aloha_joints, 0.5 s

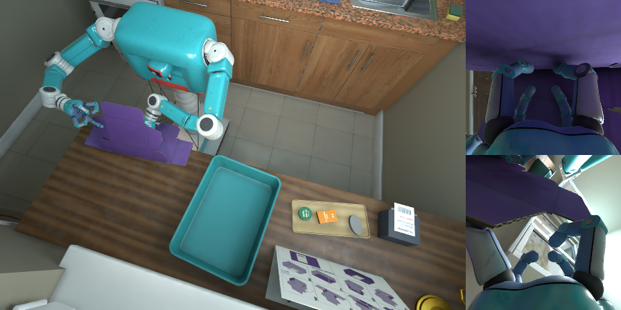R joints 48 56 -30 105 133 -46 -57, 486 -114 209, 10 99 -12, 1 12 99, 70, tips 0 -64 117, 19 0 91, 0 19 91, -19 0 91. L joints 75 29 -82 121 14 -86 47, 457 -8 29, 77 -28 -57, -14 80 -59, 44, tips 0 29 122, 29 0 123, 0 -29 123, -29 0 123. Torso joints 303. Base. Camera 796 581 991, -39 -13 -91, -32 95 1
[1.301, 0.504, -1.431, 2.120, 0.242, -1.502, 0.813, 0.35, 0.000, 0.029, 0.122, 0.029, 0.000, 0.123, 0.000, -0.029, 0.123, -0.029, 0.000, 0.123, 0.842, 0.983, -0.530, 1.826, 2.319, -0.800, -1.000, 0.56, 0.000, -0.064, 0.117, 0.019, 0.000, 0.091, 0.000, 0.019, 0.091, -0.019, 0.000, 0.091, 0.303, 0.000, 0.000, 0.000]

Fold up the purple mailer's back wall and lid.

[1.290, 0.502, -1.444, 2.110, 0.245, -1.494, 0.815, 0.49, 0.000, 0.047, 0.125, 0.048, 0.000, 0.125, 0.000, -0.030, 0.123, -0.030, 0.000, 0.123, 1.093, 0.739, -0.586, 1.175, 2.366, -1.093, -1.242, 0.52, 0.000, -0.058, 0.116, 0.019, 0.000, 0.091, 0.000, 0.019, 0.091, -0.019, 0.000, 0.091, 0.303, 0.000, 0.000, 0.000]
